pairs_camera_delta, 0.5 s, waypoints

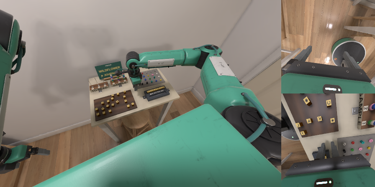R -37 -40 639, 1 60 80, -34 -75 56, 20. L -503 304 434, 0 60 80, 91 -33 25, 110. Base. Head -24 53. Camera 563, 0 -60 -80

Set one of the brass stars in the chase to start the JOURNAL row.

R: position x=-83 y=+8 z=+10 rotation rx=+0.4 ry=+0.1 rz=+0.0 | L: position x=-1 y=+1 z=+0 rotation rx=+0.1 ry=+0.0 rz=+0.0 | base forward=+0 left=+0 turn_left=+0.0
